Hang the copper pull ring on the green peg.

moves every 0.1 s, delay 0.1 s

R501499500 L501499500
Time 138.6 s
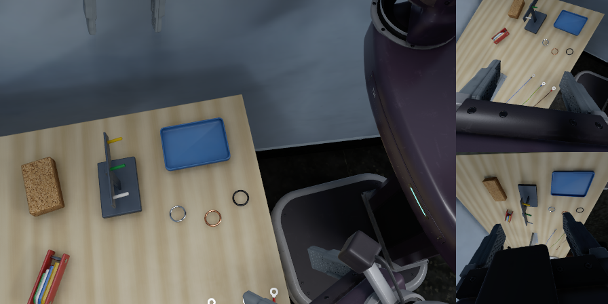C568 R454652360484590460593528525094e511551369 L512635260442574536577535553094e576532255

R504501496502498501500
R509505489505494504500
R513509482508491506500
R516511478510488507500
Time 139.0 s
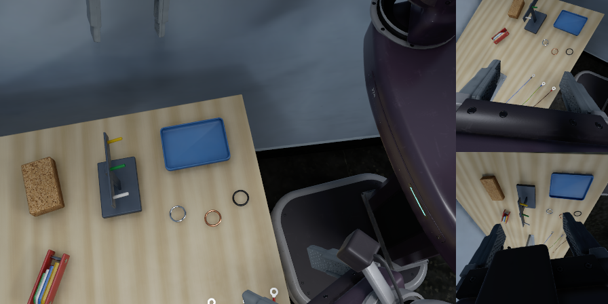C568 R456653357483591463590530531094e511550368 L512635260443574536577535553094e576532255

R518513476511487507500
R518514475511486507500 L502499499
R519514474510486506500
R519515474510486506500
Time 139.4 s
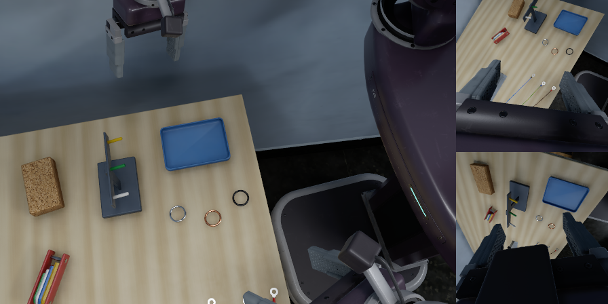C568 R463660347479594474578532553094e513547359 L512635259443574536577535553094e576532255

R519516474511485506500
R519516473511485505491
R520517472510485505500
R520518472509485505486
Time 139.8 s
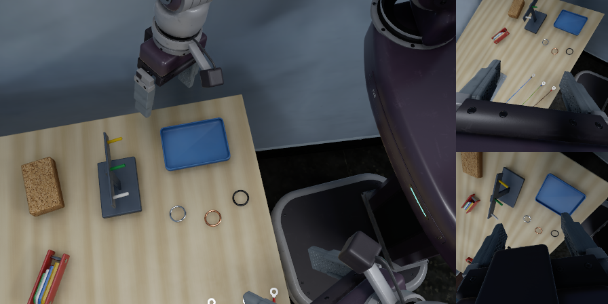C568 R471667335476596485562527574085e515549349 L512635259443574536577535553094e576532255

R520519472509484504500
R520520471509484504491
R519521471509484504500
R519522470508484504490
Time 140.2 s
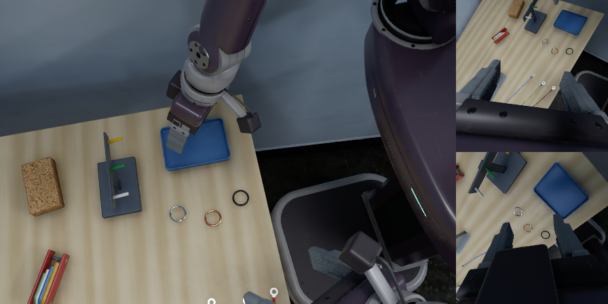C568 R479676323472596492541519589066e520556338 L513635259443574536577535553094e576532255

R519524470507483503500
R518525470507483503500
R517527470506483502500
R515530470505482502500
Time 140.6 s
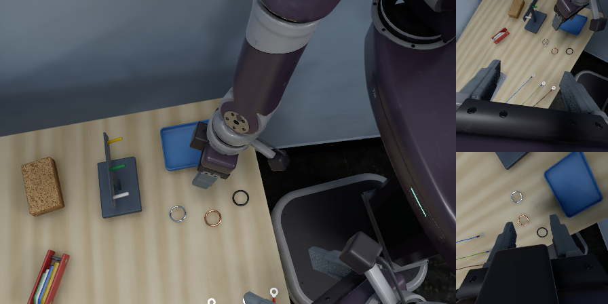C568 R486687311469595497517509598056e523565326 L513635259442574536577535553094e576532255

R512533472505481502500
R509536474504482502500
R504534480502484502500
R499528487501487501500
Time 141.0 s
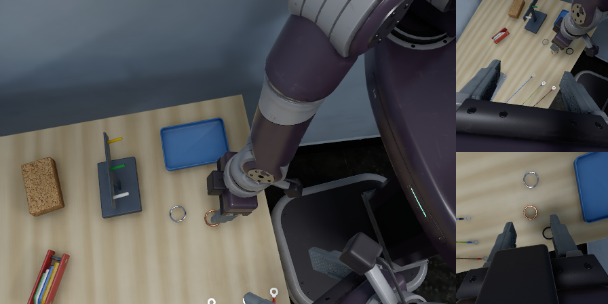C568 R491702299467594496490501599056e524579315 L513635259442574536577535553094e576532255

R498518494500492501500
R499507499499496500500
R500500500499499500500
hold
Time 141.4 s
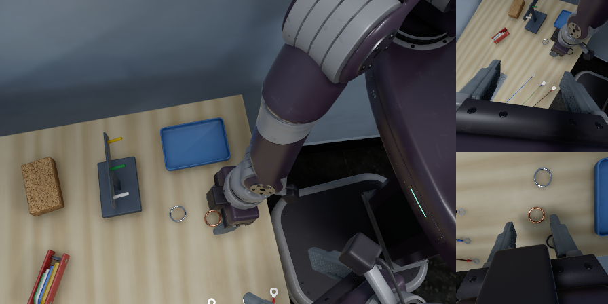C568 R490709297467594493479500598056e524588313 L512635259442574536577535553094e576532255

hold
R498504501
R495511502
R493516503
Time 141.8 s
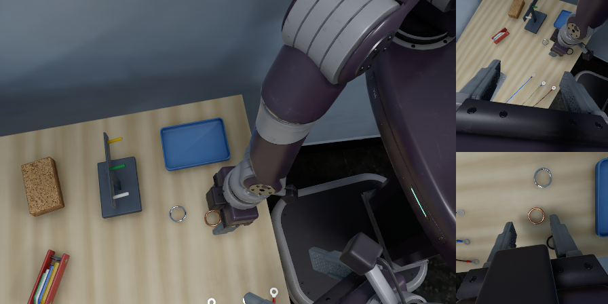C568 R490710297467594493480500598056e523588314 L513635259442574536577535553094e576532255

R492518502
R493518501
R493518501500500500494
R495515501
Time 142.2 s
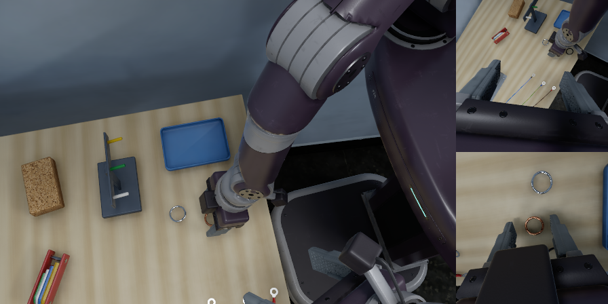C568 R486718297467594493480500598056e520596314 L512635259442574536577535553094e576532255

R497509500
R499504500
hold
R500501501500500501460
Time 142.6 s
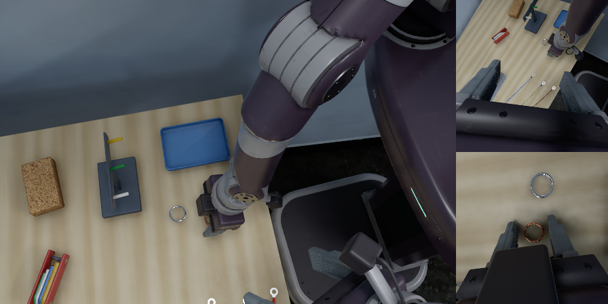C568 R485722297467594494480500598050e519601313 L513635259442574536577535553094e576532255

R500501501500500500460 L500500501
R500501500500500500490
R500501501500500500490
R500501501500500500490
hold
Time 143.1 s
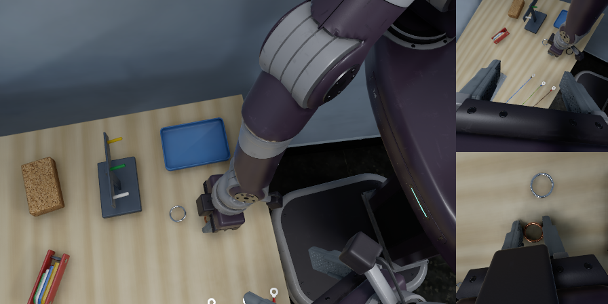C568 R485722297467594494480500598034e519601313 L513635259442574536577535553094e576532255

hold
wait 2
R500490501499500503500e508494506
R499478502499500506500e514485509
R496468505498500510500e518479512
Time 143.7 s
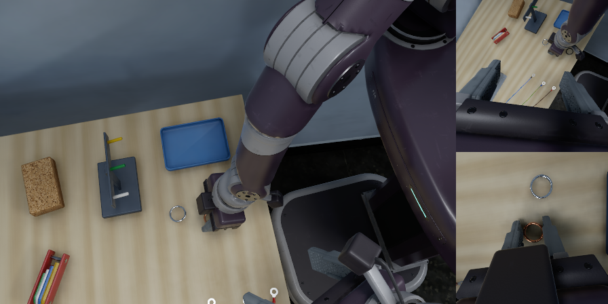C568 R484719297465593493480500598034e520600314 L512636259443574536577535553094e576532255

R494464508497500515500e518478513 Le503502501
R491463511496500517500e515480511
R488465513497500518500
R483467515497501518500
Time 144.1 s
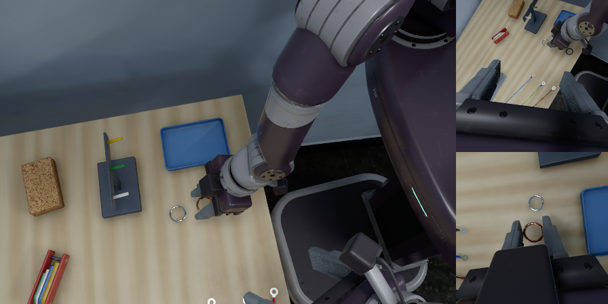C568 R481704301446583488479500598034e527591320 L513635259442574536577535553094e576533255

R481470517497501518500
R479472518496501518500
R478474518496500519500
R476476518497500519500
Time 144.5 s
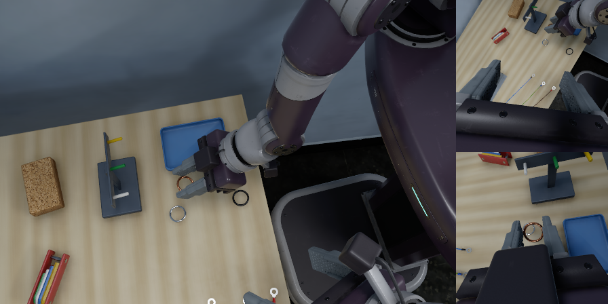C568 R473692308427566485480500598034e530587326 L513635259443574536577535553094e576532254

R474479517497501518500
R470483515496501518500
R469487513496500518500
R473492508497500515500
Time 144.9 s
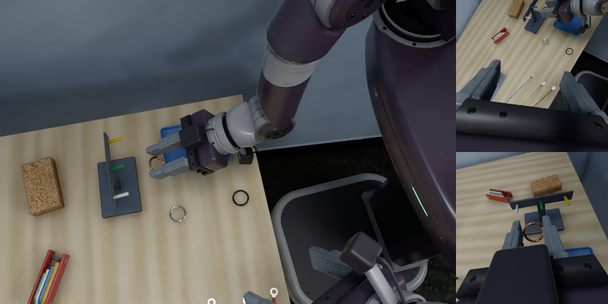C568 R461684314412544482480500598034e526590331 L513635259442574536577535553094e576532255

R479496504498500512500
R488498502499500507500
hold
hold
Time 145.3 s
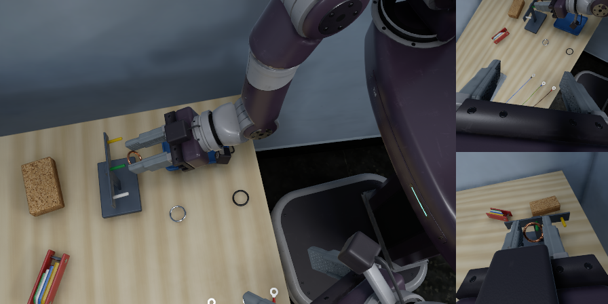C568 R453683316407531481480500598034e522598333 L512635259442574536577535553094e576532255

Re475496487
Re475496487
Re475496487
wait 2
R496505500
R491511500500501500500e487511496
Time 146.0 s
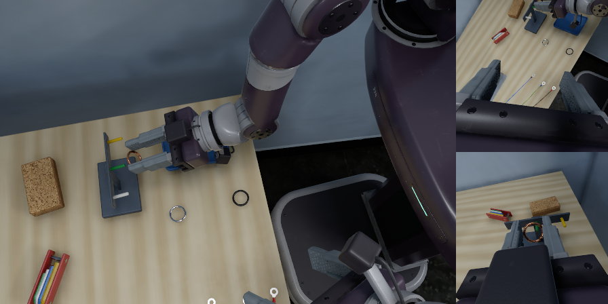C568 R453683316407531481480500598034e522598333 L512635259442574536577535553094e576532255

R488513500e481513494
R487513500500501500500e484513496
R487513500e489514498 Le501501501
R488511500500501500500
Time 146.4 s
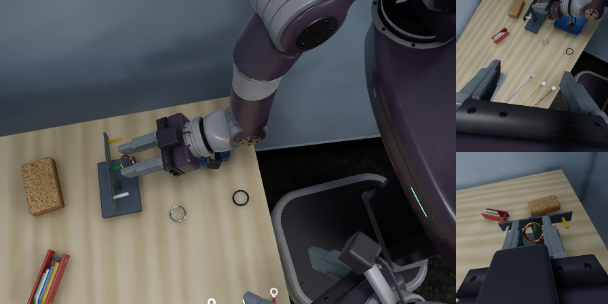C568 R448688315407531482481500598034e516603332 L512635259442574536577535553094e576533255

R492508499
R496506499
hold
R501500501500500500476
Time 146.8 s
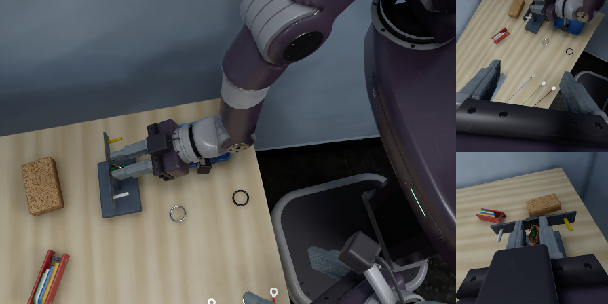C568 R444692315406531483482500598024e514608331 L512635259442574536577535553094e576533255

hold
hold
R500498501
R501499501500500500540
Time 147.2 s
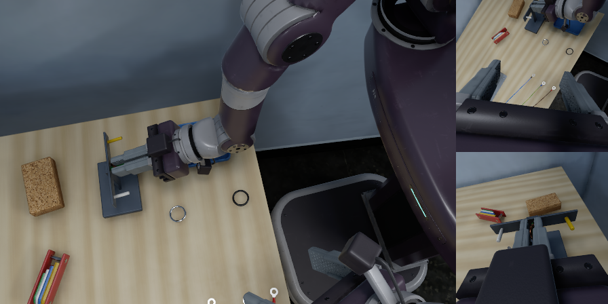C568 R444693315407531483482500598009e514608331 L512635259442574536577535553094e576533255

R501499501500500500540
R501499501500500500530
R501499500
hold
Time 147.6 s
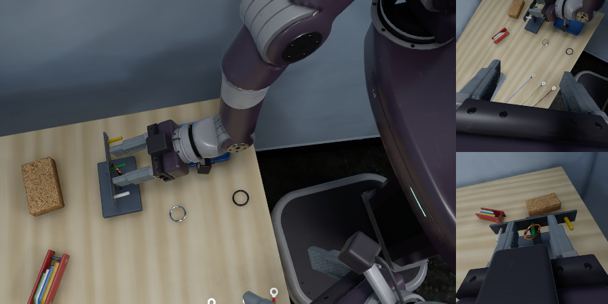C568 R444693315407531483482500598051e514608331 L512635260443574536577535553094e576533255

hold
hold
R508496502500500498500
R517493504501500494500
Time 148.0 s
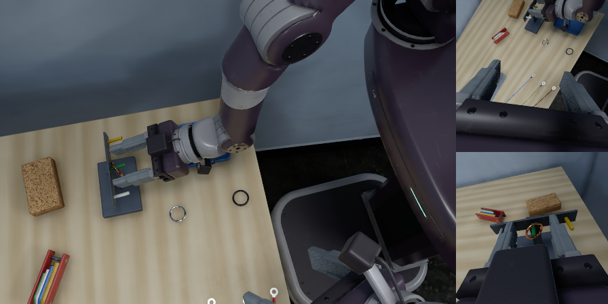C568 R444693315407531483482500598054e514608331 L512635259442574536577535553094e576533255

R525488505502500489500
R529483505503500486500
R529479505503500484500
R527477505503501483500
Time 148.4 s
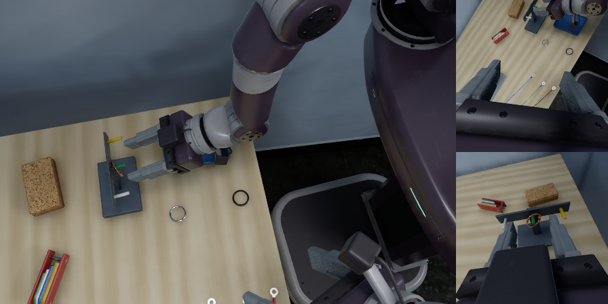C568 R453688317412544483481500598054e517595332 L512635259443574536577535553094e576533255

R523478505503501484500
R518481504502500487500
R511488503501500492500
R504494501
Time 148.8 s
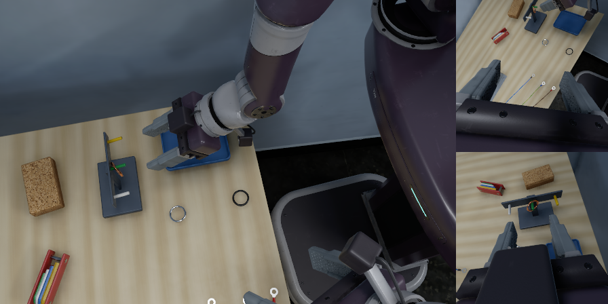C568 R463679319424563486482500598054e524576334 L513635259443574536577535553094e576533255

hold
hold
hold
hold
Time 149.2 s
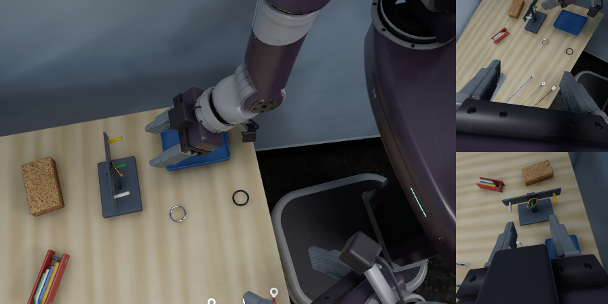C568 R464678319425565486482500598054e525574334 L512635259442574536577535553094e576533255

hold
hold
hold
hold
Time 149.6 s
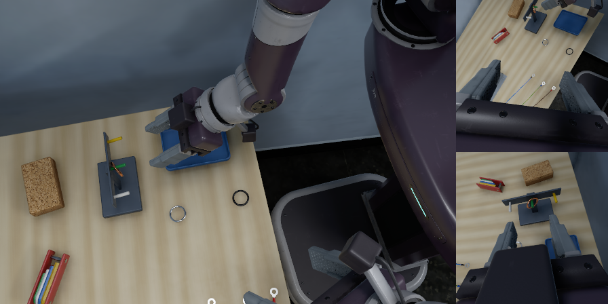C568 R464678319425565486482500598054e525574334 L513635259442574536577535553094e576533255

hold
hold
hold
hold
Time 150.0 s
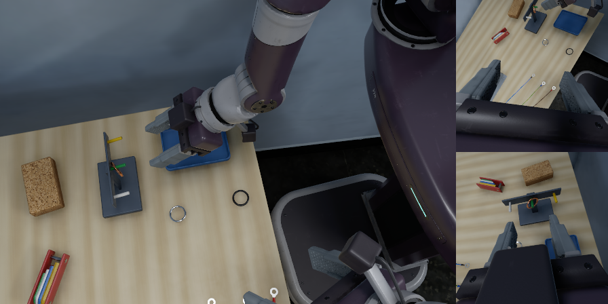C568 R464678319425565486482500598054e525574334 L512635259442574536577535553094e576533255

done
